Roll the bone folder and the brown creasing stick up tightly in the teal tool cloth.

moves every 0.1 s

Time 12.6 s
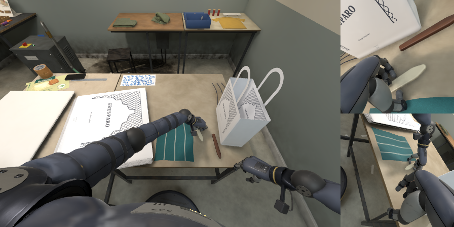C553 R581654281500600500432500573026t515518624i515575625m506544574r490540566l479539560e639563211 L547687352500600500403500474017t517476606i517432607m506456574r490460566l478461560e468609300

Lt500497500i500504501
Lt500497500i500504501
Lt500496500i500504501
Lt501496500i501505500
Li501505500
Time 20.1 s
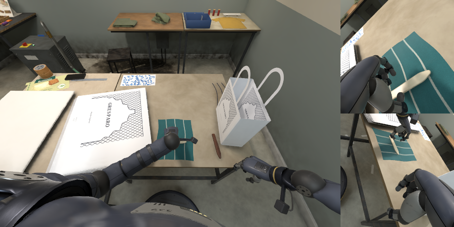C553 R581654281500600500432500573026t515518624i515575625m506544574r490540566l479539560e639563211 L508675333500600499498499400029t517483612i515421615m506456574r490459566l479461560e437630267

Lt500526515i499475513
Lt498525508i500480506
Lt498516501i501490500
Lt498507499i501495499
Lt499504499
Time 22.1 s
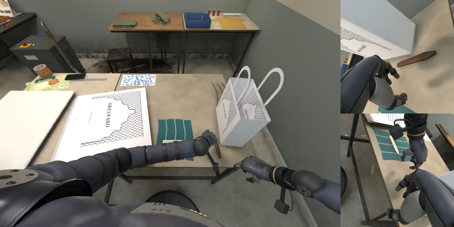C553 R581654281500600500432500573026t515518624i515575625m506544574r490540566l479539560e639563211 L553668324491595529413507451022t515479624i516428625m506456574r490459566l479461560e455622286

L533495493504522505500
L533495492505522505500
L533495492505522504500e523478523
L533495492504522504500e524470530
L526496495503518504500e522471526
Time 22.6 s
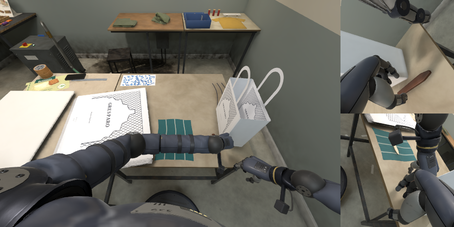C553 R581654281500600500432500573026t515518624i515575625m506544574r490540566l479539560e639563211 L571666320496592540401501490023t515479625i516427625m506456575r490459566l479461560e468612297

L513498498502509502500e512484514
hold
L499499499
hold
hold
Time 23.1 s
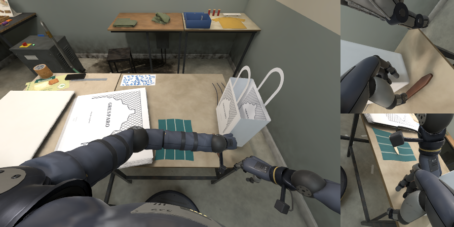C553 R581654281500600500432500573026t515518624i515575625m506544574r490540566l479539560e639563211 L573665320497591541400500494023t515479625i516427625m506456575r490459566l479461560e471608301

L500512501499501500500
L499523502
L499527501
L499523500
L499519500
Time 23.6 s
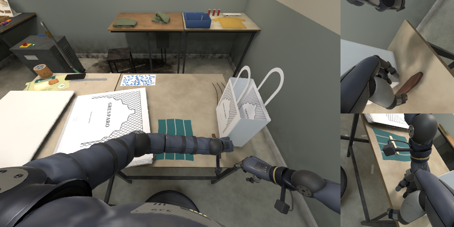C553 R581654281500600500432500573026t515518624i515575625m506544574r490540566l479539560e639563211 L572676320498592540400500495023t515479625i516427625m506456575r490459566l479461560e472610298

L499515500
L500513501
L500512500
L500507500
L500502500
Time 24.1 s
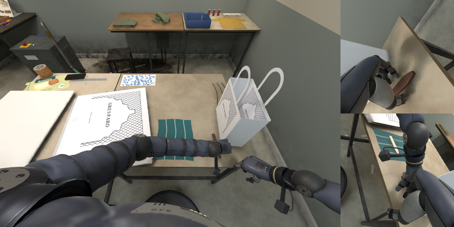C553 R581654281500600500432500573026t515518624i515575625m506544574r490540566l479539560e639563211 L573682321498591540400500495024t514480625i516427625m506456575r490459566l479461560e474612295

Lt501493499i500503500
hold
hold
Lt501496500i500503500
Lt501497500i500503500
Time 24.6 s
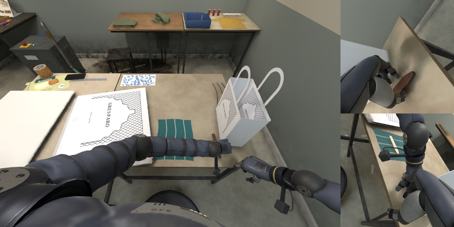C553 R581654281500600500432500573026t515518624i515575625m506544574r490540566l479539560e639563211 L573682320498591540400500495016t515474624i515429625m506456575r490459566l479461560e474612295

Lt501497500
Lt501496500i500504500
hold
Lt501496500i500504500
Lt501495500i500504500
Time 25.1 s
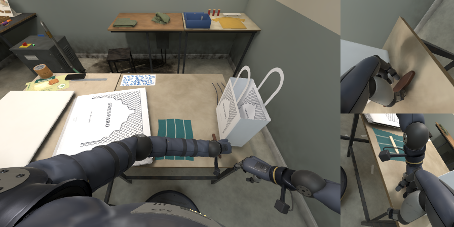C553 R581654281500600500432500573026t515518624i515575625m506544574r490540566l479539560e639563211 L573682320498591540400500495012t514471625i515432625m506456575r490459566l479461560e474612295

Li500504500
Lt501495500i500505500
Lt501494500i500505500
Li501506500
Lt501496499i500504499m500500499
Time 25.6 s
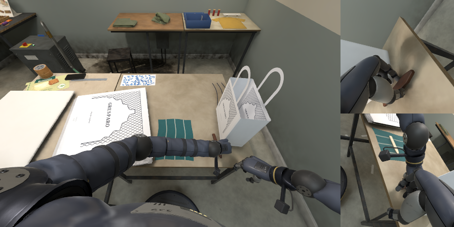C553 R581654281500600500432500573026t515518624i515575625m506544574r490540566l479539560e639563211 L573681320498591540400500495007t514468625i515435626m506456575r490459566l479461560e474612295

Lt501492497i501508497m500500498r500500499l500499498
Lt502489496i502511496m500500497r500500497l501500497
Lm500500497l501500497
Lt502488497m500500497r500500497l501499497
Lm500500497r500500497l501500497
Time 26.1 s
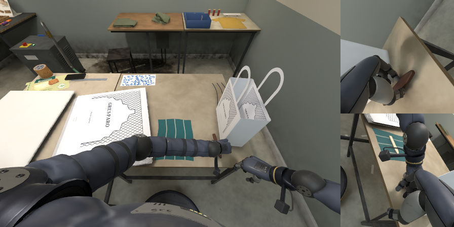C553 R581654281500600500432500573026t515518624i515575625m506544574r490540566l479539560e639563211 L573682321498591540400500495006t514467624i515436625m506456571r490459562l479461556e474612295

hold
Lm500500497r500500497l500500498
hold
L499500500m500500497r500499497l500499498
L499496500
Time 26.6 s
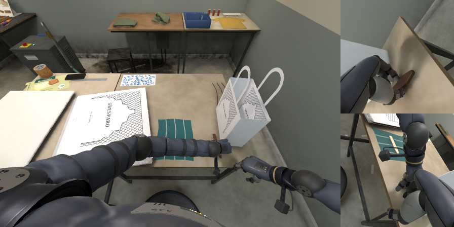C553 R581654281500600500432500573026t515518624i515575625m506544574r490540566l479539560e639563211 L572681320498591540400500495006t514467625i516436625m507456567r490459558l479460553e474612295

L499486501t502490497i501509498m500500497
L499474501t501494498i500506499r499499499l500499499
L491472502500493500500i500505499m500500499r499499500l500499501e489496509
L478480505500482500500t501495499m500500502r500499502
L468489508500475500500i501506499r500500502l500500502e482509496
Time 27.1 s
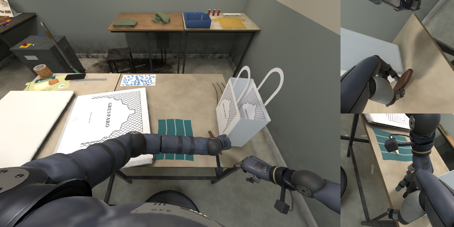C553 R581654281500600500432500573026t515518624i515575625m506544574r490540566l479539560e639563211 L566671322492592539402500478007t515467624i515435626m507456565r490458558l479459553e468612298

L463497508500472501500t501493498i501507498e484509495
L463500509500470501500t500492498i501508498e487507495
L463502509500470500500t500491497i501509497m500500499r500499499l500500499e490508493
L463502510501470500500t501490497i502510497m500499498r500499498l500499498
L462502509500470501500t501489497i502511497
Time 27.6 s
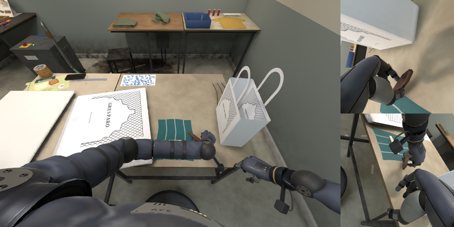C553 R581654281500600500432500573026t515518624i515575625m506544574r490540566l479539560e639563211 L546671326473592529427500431006t515467624i515436625m507455565r490457558l478459552e461616294

L462502509500470501500m500499498r500499498
L462502510500470501500
L462502510500470501500l500500499e496506493
L461502510500470501500e496504495
L462502509500471501500
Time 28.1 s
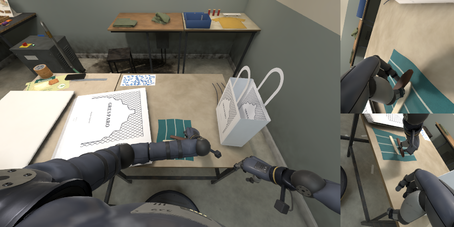C553 R581654281500600500432500573026t515518624i515575625m506544574r490540566l479539560e639563211 L525672331462592510473500404007t515467624i516436625m507455563r490457556l478458551e457620290

L464502509500472501500
L473502507500479501500
L487501503500490501500
Lt501491498i501509498m500500499r500500499
L500500500t501494499i500506499m500501500r500501500
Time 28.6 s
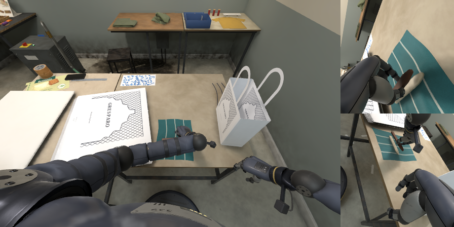C553 R581654281500600500432500573026t515518624i515575625m506544574r490540566l479539560e639563211 L516672333460592501497499400007t515467625i515436625m507455563r490457556l478458551e456621288

Lt501495499i500505499m500501502r500501502l501501502
L499503500m500501503r500501503
L499507500m500500503l501501503
L499510500m500500503r500501502
L499511500501500501500
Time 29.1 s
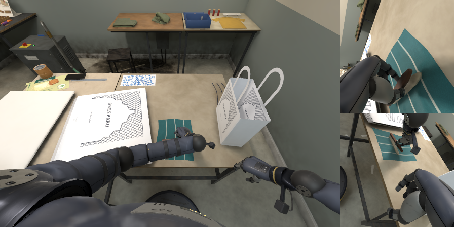C553 R581654281500600500432500573026t515518624i515575625m506544574r490540566l479539560e639563211 L515675333459591501497500400007t515467625i515435626m507456567r490458559l478460554e456622287

L499512500
L499512500
L499509500t500497499i500503499
Lt500501500i500501500
Lt500502500i500499500
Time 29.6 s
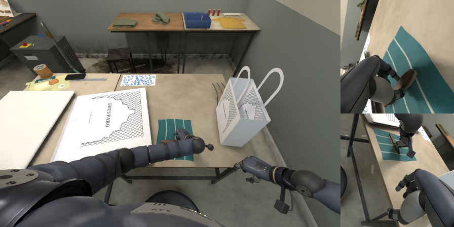C553 R581654281500600500432500573026t515518624i515575625m506544574r490540566l479539560e639563211 L515680333459591501497500400008t515468625i515435626m507456567r490459560l478460554e457622286

Lt500503500i500497500
Lt500504500i500496500
Lt500508500i500494500m500500501r500500501l500500501
Lt500506500i500497500m500501503r500500502l500500502
Li500499500m499501505
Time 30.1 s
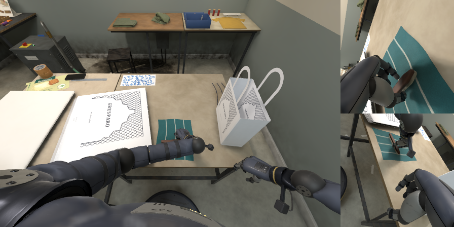C553 R581654281500600500432500573026t515518624i515575625m506544574r490540566l479539560e639563211 L515680333459591501497500400018t515476625i515429626m507457569r490459561l478460555e457622286

Li500501500m499500505r500500502l500500502
Lm500500502r500500502
Lm500499502l500500502
Lr500500502
Lr500500502
